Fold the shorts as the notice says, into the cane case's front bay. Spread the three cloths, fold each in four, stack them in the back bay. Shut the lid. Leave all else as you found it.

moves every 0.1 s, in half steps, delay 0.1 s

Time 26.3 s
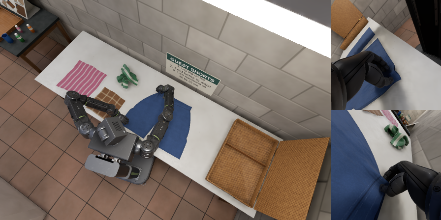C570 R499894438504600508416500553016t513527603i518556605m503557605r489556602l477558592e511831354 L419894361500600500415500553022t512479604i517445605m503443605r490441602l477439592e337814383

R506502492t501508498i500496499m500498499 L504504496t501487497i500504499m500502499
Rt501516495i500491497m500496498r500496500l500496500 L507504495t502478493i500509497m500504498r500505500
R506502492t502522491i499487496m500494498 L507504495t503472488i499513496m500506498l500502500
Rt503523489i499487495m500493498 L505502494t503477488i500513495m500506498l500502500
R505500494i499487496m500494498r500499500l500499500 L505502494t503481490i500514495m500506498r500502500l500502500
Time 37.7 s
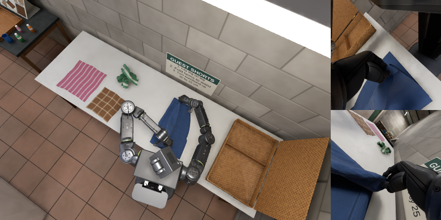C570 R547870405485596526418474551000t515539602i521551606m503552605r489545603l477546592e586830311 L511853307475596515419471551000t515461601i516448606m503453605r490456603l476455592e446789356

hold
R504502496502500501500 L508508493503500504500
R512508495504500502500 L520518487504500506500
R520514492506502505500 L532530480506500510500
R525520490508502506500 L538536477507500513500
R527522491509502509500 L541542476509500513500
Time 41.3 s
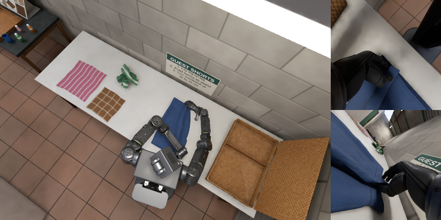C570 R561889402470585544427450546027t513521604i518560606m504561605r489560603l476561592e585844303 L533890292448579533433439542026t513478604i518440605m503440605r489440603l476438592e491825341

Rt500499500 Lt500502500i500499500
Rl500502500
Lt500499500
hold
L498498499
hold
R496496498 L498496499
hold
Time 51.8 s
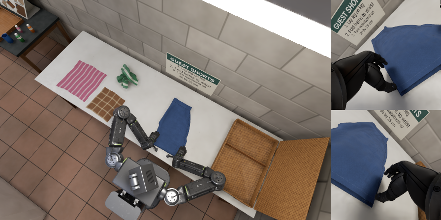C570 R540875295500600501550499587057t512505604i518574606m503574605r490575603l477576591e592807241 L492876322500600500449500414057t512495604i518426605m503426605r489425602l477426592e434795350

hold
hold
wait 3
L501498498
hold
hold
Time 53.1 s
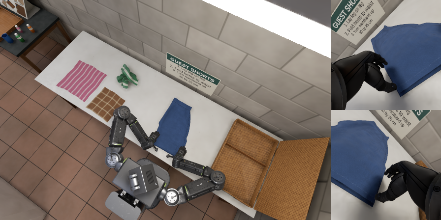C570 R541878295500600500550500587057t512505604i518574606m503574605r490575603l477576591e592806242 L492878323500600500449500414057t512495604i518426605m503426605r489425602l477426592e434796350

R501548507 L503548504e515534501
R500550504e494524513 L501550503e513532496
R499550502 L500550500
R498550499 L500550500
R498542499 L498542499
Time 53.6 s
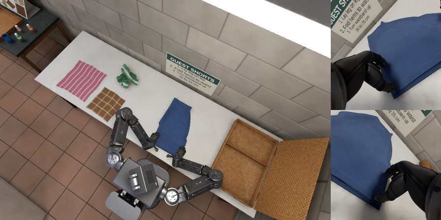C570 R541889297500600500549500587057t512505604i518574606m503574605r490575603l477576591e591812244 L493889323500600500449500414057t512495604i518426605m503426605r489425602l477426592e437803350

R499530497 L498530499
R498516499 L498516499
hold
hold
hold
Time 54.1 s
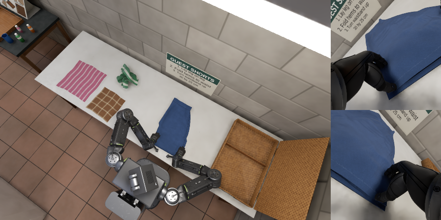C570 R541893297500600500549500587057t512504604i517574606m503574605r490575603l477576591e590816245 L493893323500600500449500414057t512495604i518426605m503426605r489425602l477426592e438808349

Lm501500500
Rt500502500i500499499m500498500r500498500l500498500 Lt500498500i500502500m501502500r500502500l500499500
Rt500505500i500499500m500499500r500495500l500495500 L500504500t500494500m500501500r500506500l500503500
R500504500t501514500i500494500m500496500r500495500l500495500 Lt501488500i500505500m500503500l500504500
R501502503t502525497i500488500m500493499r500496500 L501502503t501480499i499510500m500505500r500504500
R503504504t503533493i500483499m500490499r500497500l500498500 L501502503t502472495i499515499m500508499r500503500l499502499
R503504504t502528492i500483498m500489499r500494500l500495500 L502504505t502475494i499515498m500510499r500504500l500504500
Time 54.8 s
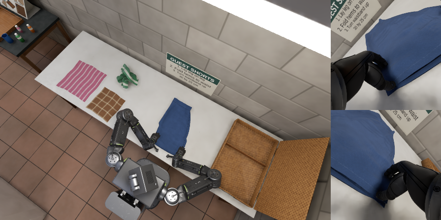C570 R541893297500600500549500587044t513514604i517570605m503571605r490570603l477571592e590816245 L493893324500600500449500414046t513487604i518430605m503428605r489431602l477430592e438808349

Rt501515495m500491499r500492500l500493500 Lt501487496m500509499r500508500l500507500
R500502500t499499501i500494499m500496500r500495500l500495500 L499502502t500499500m500507500r500509500l500508500
R500502500t498486505i500501500m500501501l500498500 L500500500t499504502i500504500r500507500l500507500
R502502501t498478506i500505501m500504502r500502500l500502500 Lt499506503i501501501m500501501r500502500l500502500
R502502501t499481504i500504501m500502501r500500499l501500500 L501502503t499510503i501498501r500498500l500498500
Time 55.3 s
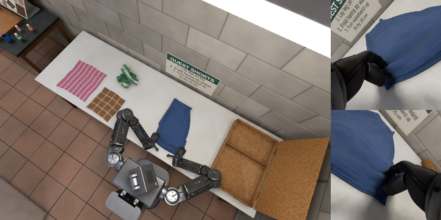C570 R542894298500600500549500587013t514534600i518559604m503560604r490562603l477564592e590816245 L494894325501600500449500414016t514469601i517442604m503439604r489441602l477440592e438808350

R503502504t499485502m500502501 L501502503t499512503i501496501m500499501r500496500l500496500
Rt499492501i500501501m500499501r500497500l500497500 Li500498501m500501501r500499500l500499500
R503502504t500498501m500501501r500498500 L501502503t499507501
Rt500508499i500498500m500499500r500495500l500494500 L500504504t499502500i500501500m500502500r500502500l500502500
R503504504t501519496i500493499m500497499r500495500 L502504505t500497500i500501500m500501500r500506500l500506500e504496500
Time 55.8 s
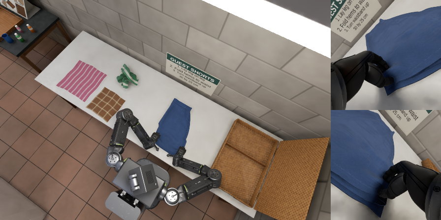C570 R542893299500600500549500587031t513516604i517559605m503560605r490561602l477563592e590816245 L494893325500600500449500414026t513480604i517441605m503440605r489439602l477438592e437808350

R503504504t503529491i500488497m500494498l500496500 Lt500490498i500503499
R503502504t503529488i500485495m500492497r500497500l500497500 L502502505t501481495i500508498m500503499
R501502503i500487495m500493498r500496500l500497500 Lt502473490i500512496m500506498r500502500
R501500503t502514493i499488496m500494499r500496500l500496500 L501502503t503473488i500514496m500507498r500502500l500501500
R501500503t502515493i499487496m500494499 L501502503i499512496m500507498r500503500l500502500
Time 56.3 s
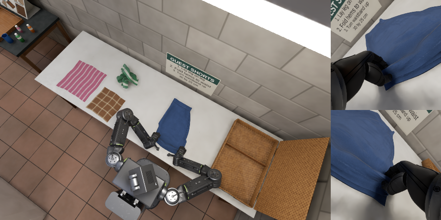C570 R543894300500600500549500587003t514538599i518553604m503554603r490555602l477556592e590816245 L495894326500600500449500414009t514467601i518448604m503444604r489445602l477444592e438807350

R503500504t502516492m500494499r500497500l500497500 L503502504i499513496m500506499r500503500l500503500
Rt502517491i500485495m500493498r500497500l500497500 L502502505t502482491i499514495m500506498r500503500l500503500
R504502504t502518490i499484494m501492497r500497500l500497500 L504502506i500515495m501507498r500503500l500503500
R504502506t502519490 L504502506t502481490l500503500
Ri499484494e499494506 L502502505t502480489i499515494m501507498r500503500
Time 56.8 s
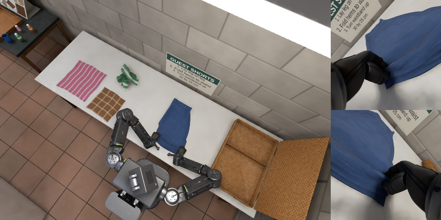C570 R543894300500600500549500587002t514538600i518552604m503553604r490550602l477551592e590815245 L495894327500600500449500414001t514462600i518449604m503447604r489449602l477447592e438807350

Rr500499500l500499500 Li498516494m500508498l500502500
Rt503520489m500492497 Lt502479489
Ri500483493r500499500l500499500 Lr500502500l500502500
Rm500491497 Lt503478488i501517493m500508497
Rr500499500l500499500 Lr501502500
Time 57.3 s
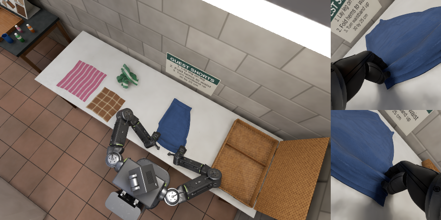C570 R543893301500600500549500587002t515538601i519552605m504552604r490548602l477549592e590814246 L496893328500600500449500414001t514462601i516449605m503449605r489451603l476451592e438806350

Rt502521489
Lr501502499l500501500
Rr500499500
Ri497482493
R500494500m500490496l500499500 L500494500m501508497
R499484502497498501500t502521488 L499484502499500502500r500502500
R503470504r500499500 L500472504t502477487
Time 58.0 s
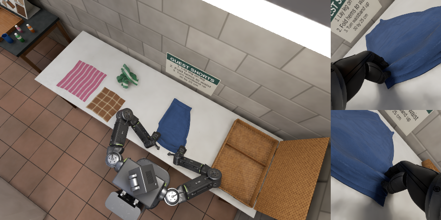C570 R543893301500600500549500587001t514538601i518552605m503552605r490547602l477548592e590814246 L495893328500600500449500414000t515462601i520449605m503449605r490452602l476452592e438806350

R502460505497500501500i499481492 L502462505496500503500i497518493
R501456507497500501500e501482498 L503456508m500509496e490460502
R504456511496500503500r500499500e504466502 L504456511496500503500r500502499l501501500e492456503
R506456514495500502500t503522488 L504456513496500503500t502477487i497519492m500510496e489460499
R508458515i504481493 L507458517e489460499
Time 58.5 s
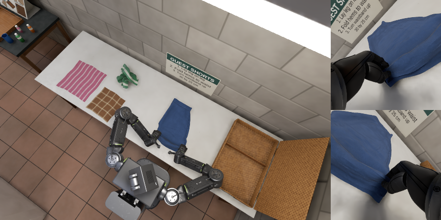C570 R544886303499600498549502587000t514538601i513552605m503550605r490546602l477548592e591810245 L496886329499600498449497414000t515462602i520449606m503449605r489453603l477453592e436800350

R506466514497500501500l500499500 L506466514497500501500t501476486r500502500l500501500
R504474511497500501500t503522487m501491496 L505474512497500501500
R502484505i498480492m501490496r500499500 Li491514494l500501500
R501492503 L501492503t502475486r500501500
Li494516493
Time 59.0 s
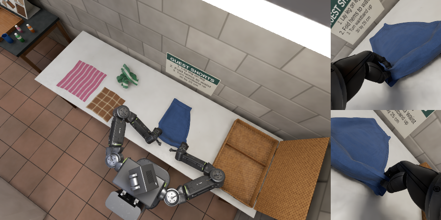C570 R545879306498600495549505587000t517539601i518552606m503550605r490545602l476547592e591804245 L498879332497600495449495414000t513462602i523453605m503450605r489456602l477454592e434793350

Rl500499500 Li499518492m501509496l500501500
Lt507476486r500501500
Lt506476486m502510496
Li493515493r500502500l500501500
R499500497 Lt505477486i492513494
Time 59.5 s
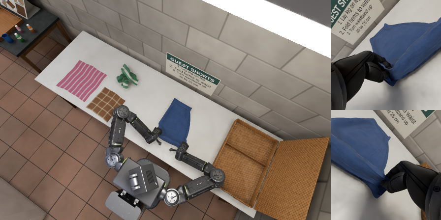C570 R546879306498600495549505587000t516539601i513552605m503549605r490545602l476546592e591803245 L498879333497600495449495414000t512459601i525455604m503450605r489456603l477455592e433793350

hold
R501500498 Li493515493m500511495
Rt501522487i503480492 Li497517492
hold
Li494515493
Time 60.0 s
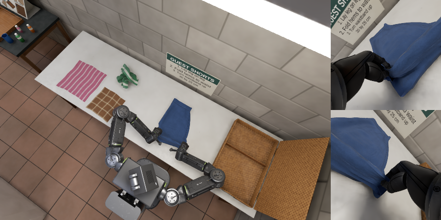C570 R546879306498600495549505587000t516539601i513552605m503549605r490545602l476546592e591803245 L498879333497600495449495414000t511459601i522455605m503450606r489457603l477456592e433793350

hold
Li497517492
hold
R496504494 L496504494
R494512490503500499500 L494514490503500499500
R491524482505500498500 L491526482504500497500
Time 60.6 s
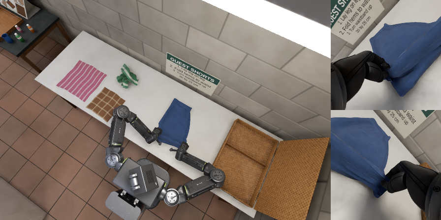C570 R546879306498600495549505587000t516539601i513552605m503549605r490545602l476546592e591804245 L498879332497600495449495414000t510458601i521454605m503449606r489458603l477456592e434793350

R488534479506500496500 L488536479506500496500
R487544476506500496500 L487542476507500495500
R488548479 L489546477509500496500
R491544482504500497500e496530504 L492544480507500495500e521542497
R494536486503500499500e496522504 L494536486506500496500
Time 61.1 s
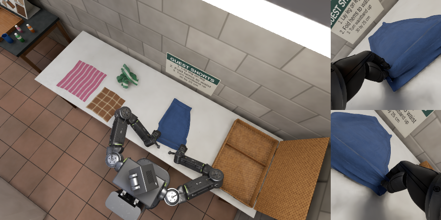C570 R544887302500600499549501587000t516539601i513552605m503549605r490545602l476546592e591810245 L496887328500600500449500414000t510458601i521454605m503449606r489457603l477456592e436801350

R496524491 L496524491504500497500t506481489i496514493m501511495r500500499l500499500
Lt504493496i496507496m501506497r500496500l500496500
L496504496t503509502i496498499m501501499r500491500l500493500
L496500496t502515503i496494500m500499499r500491500l500492500
L496500496500500500500t503517504i498495500m500498499r500493500l500493500
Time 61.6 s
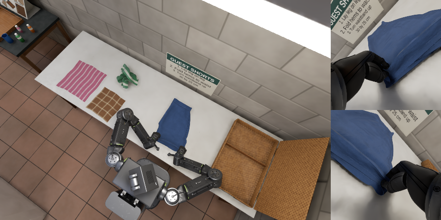C570 R543892300500600500549500587000t516539601i513552605m503549605r490545602l476546592e590813245 L495892327502600503449503414000t510459601i520452605m503449606r489454602l477452592e438806350

L497498496t502518504i498493501m500495500r500495500l500494500
Lt501515502i499494501m501495500r500495500l500494500
L497496496t501513500i500495500m500495500r500495500l500494500
Lt500510500i501497500m500496500r500495500l500495500
L497496496t500509499i501496500m500495500r500495500l500495500
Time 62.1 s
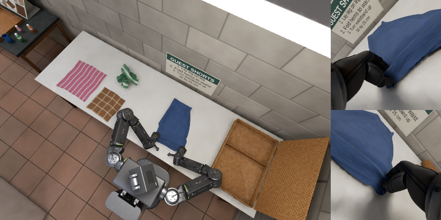C570 R543892300500600500549500587000t516539601i513552605m503549605r490545602l476546592e590813245 L495891326502600503449503414026t514482605i517443606m504444605r489444602l477442592e438806350

Lt499502500i500495500m500495500r500495500l500495500
Lt499499500i500494500m500495500r500495500l500495500
L497496496t499499500i500494500m500494500r500494500l500494500
Li500495500r500495500l500495500
L497496496t500503500i500495500m500495500r500495500l500495500
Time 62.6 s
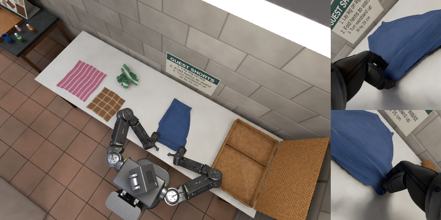C570 R543892300500600500549500587000t516539601i513552605m503549605r490545602l476546592e590813245 L494891326502600503449503414039t513488605i518436605m503436605r489436602l477434592e438806350

Lt500504500i500495500m500496500r500495500l500496500
L497498496t500504500i500496500m500496500l500496500
L497498496t500505500i500495500m500495500r500495500l500496499
Li500497500
hold
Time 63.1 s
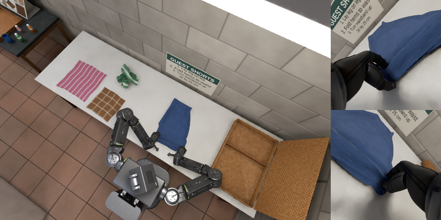C570 R543892300500600500549500587000t516539601i513552605m503549605r490545602l476546592e590813245 L494890326502600503449503414051t513492605i518429605m503429605r489429602l476426592e438806350

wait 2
Lt500503500i500497500m500497500r500497500l501499500
L497498496
Li500497500
Ll500499500
L499500497t500504500i500496500m500496500r500496500l500496498
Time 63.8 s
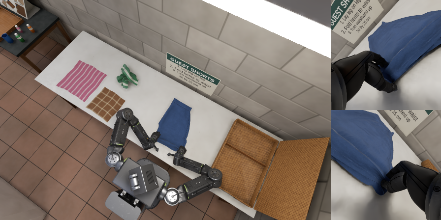C570 R543892300500600500549500587000t516539601i513552605m503549605r490545602l476546592e590813245 L494890325502600503449503414061t513497605i518424606m503424605r489423602l477424591e438806350

hold
Ll500497499
hold
Lt500503500i500497500m500497500r501497500l499495498
L497500496
hold
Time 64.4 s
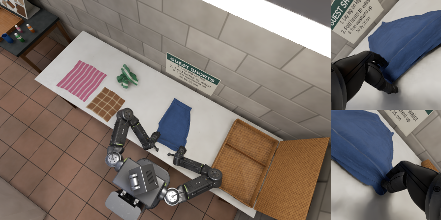C570 R543892300500600500549500587000t516539601i513552605m503549605r490545602l476546592e590813245 L494890325502600503449503414069t513502605i518420606m503420605r489419602l477419589e438806350

hold
Lt500501500i500499500m500499500
L498498499
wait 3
L507508499503500499500t500499500m500501500r500502500l500501501
L513518500504500497500t500493501i499503500m500502500l500502501
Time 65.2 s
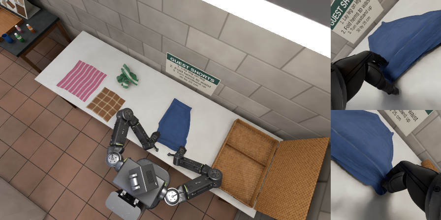C570 R543892300500600500549500587000t516539601i513552605m503549605r490545602l476546592e590813245 L494890325502600503449503414075t512505605i518417606m503417605r490417603l476417589e438806350

L514524498504500497500t500498500i500502500m500503500r500501500
L511522496504500496500t500495500i500502500r500501500
L504516496504500497500t500486501i500507501m500505500r500505500l500503501
Lt500499500i500501500m500502500r500503500l500502501
Lt501493500i500503500m500503500r500505500l500504502
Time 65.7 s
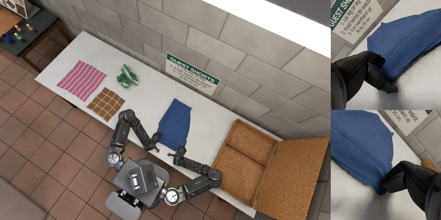C570 R543892300500600500549500587000t516539601i513552605m503549605r490545602l476546592e590813245 L496894324504600505450506414066t511500605i518422606m503421605r490422602l477421590e441810349

Lt502487500i500505500m500504500
Lt502478499i500511500m500507500r499503500e507500499
L499506502504500497500t503472498i500513500m501509500r499503500l500502501
L500506504505500498500t503474498i500512500m501509500r500504500l500504500e514496498
L501508507t501508499i500497499m500499500r500500499l500502500e520494496
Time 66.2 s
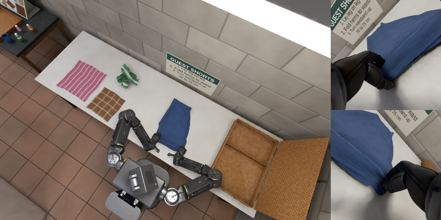C570 R543892300500600500549500587000t516539601i513552605m503549605r490545602l476546592e590813245 L496894324504600505449507414041t512483604i518430606m503428605r489426602l476425592e441809349

L500506504505500498500i500496499m500499500r500501500e521490497
L501504503t499522500e517492497
L499506502504500497500t499516501i500499500m500503501r500503500l500502500e515498496
L499506502t499515500i500502500e515496496
L499506502505500498500t500503501i500505500m500504500r500504500l500503500e521498495
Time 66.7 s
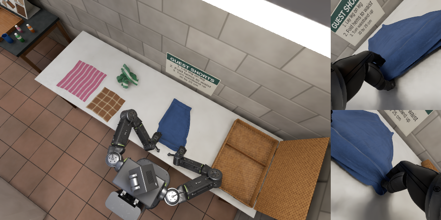C570 R543892300500600500549500587000t516539601i513552605m503549605r490545602l476546592e590813245 L497894326506599508450510414048t513489604i518428605m503429605r489429602l476428592e445807348

L501508503t500492500i500506500m500502499r500505500l500504500e520496496
L501508503505500498500t501478498i500510500m500504499e523498494
L500508504t503466492i500515498m500507499r500503500l500503500e518496496
L503508508505498498500t504465489i500516497m500509498r500504500l500504500e523496494
L501504507505500498500t502479492i499513497m500510498r500508500l500508500e518494496
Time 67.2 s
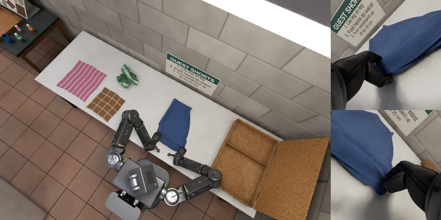C570 R543892300500600500549500587000t516539601i513552605m503549605r490545602l476546592e590813245 L498894327507599511450512414017t514468601i518441604m504436604r489435602l476433592e448805348

L498502504505500498500t500496499i499509498m500507499r500509500l501509500e518492496
L499502502504500497500t499502502i500505500m500503501r500507500e519494494
L500502504504500497500t499503502m500502501r500505500l500505500e519492494
L500502504t499505502i500502500r500504500l500504500e519490494
L500502504503500499500t500502501i500502500e519490494
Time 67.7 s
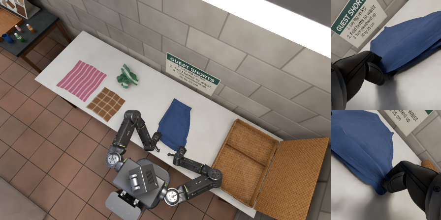C570 R543892300500600500549500587000t516539601i513552605m503549605r490545602l476546592e590813245 L498894328509599514450516415009t514466601i518446604m504444604r489445602l477443592e452803347

L500502504503500499500t500502501i500501500r500503500l500502500e521490493
L502502505503500499500t500496499i500503499m500502500e520492492
L502502505503500499500t501488496i500507498m500504499e511496496
L502502505503500499500t502480490i500512496m500506498l500501500e505500498
L502502505t502479489i499513496m500507498r500501500e504504497
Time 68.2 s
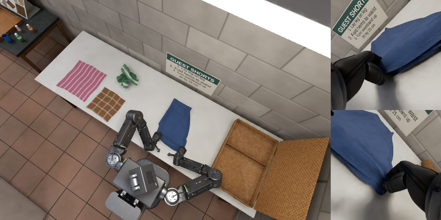C570 R543892300500600500549500587000t516539601i513552605m503549605r490545602l476546592e590813245 L499894329509598516450519415006t514466601i518448604m503446604r489448602l477446592e456801345

L502502505501500498500t502480490r500502500l500501500e503500499
L500502504501500498500t502481491l500501500
L499502502t502482492i500512496r500502500l500502500
Lt502485494i500511497m500506499r500502500l500502500
Lt503479489i500515495m501508498r500502500l500502500
Lt503478488i500516494m501509497r500503499l500502500
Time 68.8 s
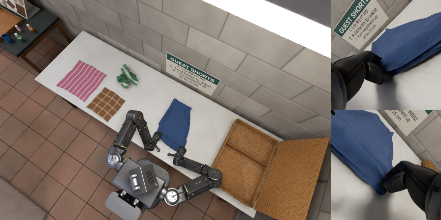C570 R543892300500600500549500587000t516539601i513552605m503549605r490545602l476546592e590813245 L500894330511598517450520416004t514464602i517448604m503447605r489449603l477449592e456801345

Lt503477487i500517494
Lm500509497
Lt503476487l500501500
Lr500502500
Li499517493m500509496r500503500
Lt503475486m500510496l501501500
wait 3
R499492502 L497492501
R502484505 L497480501496500503500
R502472510 L498466504494500504500i498518493l500501500
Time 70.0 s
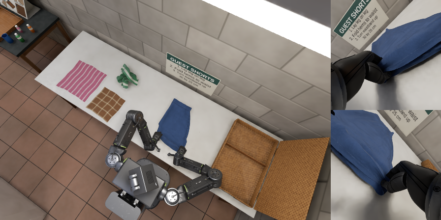C570 R543892300500600500549500587000t516539601i513552605m503549605r490545602l476546592e590813245 L500894330511598517450520416003t514464602i518448605m503448605r489452603l477452592e456801345

R504466513 L498456508493498505500
R505460516498500499500 L502450514493500505500m501509496e479440501
R506456519497500501500 L504448515491500504500r501502500e479436498
R508454524496500503500 L506450519490500506500e474436498
R509454527495500502500 L509452522488500505500i501519492e462452501
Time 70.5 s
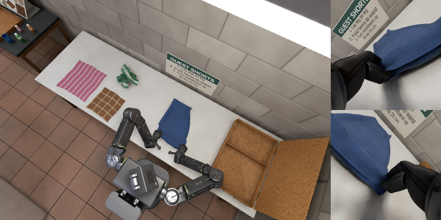C570 R545885303500600499549501587000t516539601i513552605m503549605r490545602l476546592e591809245 L500885332507599512450514415002t514463602i516448605m503449605r489453603l477453592e452791346

R512456530495500502500 L511454528490500506500e450468506
R511458532495500502500 L512458530491500504500t503475486e444482510
R514462534494500504500 L511462532490500506500m501509496e446492509
R513466536494500504500 L512466535488500505500e449498508
R517470538494500504500 L515470537488500505500e459502506
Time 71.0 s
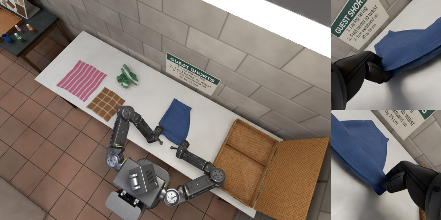C570 R547876310498600495549505587000t516539601i513552605m503549605r490545602l476546592e591801246 L502876338502600505449505414002t515463602i519448605m503449605r490454603l477453592e442783347

R518472540494500504500 L518472540488500505500e466506505
R520476541493500505500 L518476540488500505500l500501500e473510505
R519478543494500504500 L518478540488500505500e478514505
R517482538494500504500 L516482535491500504500e482514504
R513486529 L513486529494500504500e489516504
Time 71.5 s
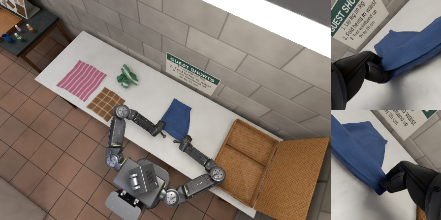C570 R552870319494599490548512587000t516539601i513552605m503549605r490545602l476546592e589796249 L506870346498600495449495414002t515463602i519448605m503449605r490454603l477453592e435784348

R508492515 L507492517
hold
hold
hold
hold
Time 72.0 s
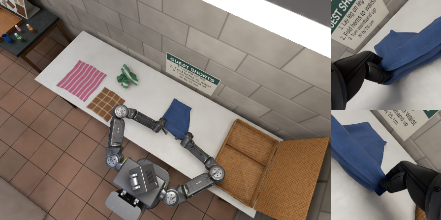C570 R553868323493599488548514587000t516539601i513552605m503549605r490545602l476546592e589795250 L508869350496600493450492414002t515463602i519448605m503449605r490454603l477454592e433786349

B501500500
B507500500
B517501500
B530503500
B540504500
B546504499
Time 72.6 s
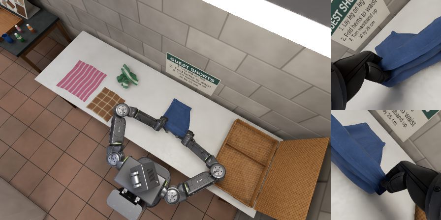C570 R556868327494599488548513587000t516539601i513552605m503549605r490545602l476546592e592796256 L511868355496600493450492414002t515463602i519448605m503449605r490454603l477454592e436786354

B548504499
B546504500
R496496494500500500500 L496494494500500500500 B539503500
B530502500
R496496494 L496496494 B518501500
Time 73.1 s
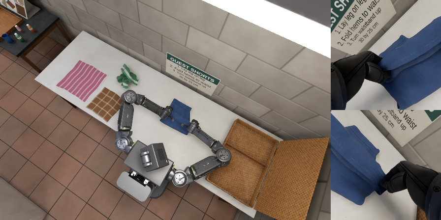C570 R567869350493599488548514586000t516539601i513552605m503549605r490545602l476546592e602795277 L522869377496600492449491414002t515463602i519448605m503449605r490454603l477454592e447786376

hold
hold
hold
hold
hold
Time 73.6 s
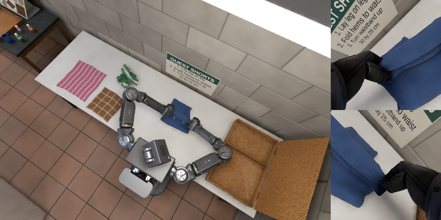C570 R569868353493599488548514586000t516539601i513552605m503549605r490545602l476546592e604795281 L523868380496600493449492414002t515463602i519448605m503449605r490454603l477454592e449786380

hold
hold
hold
hold
hold
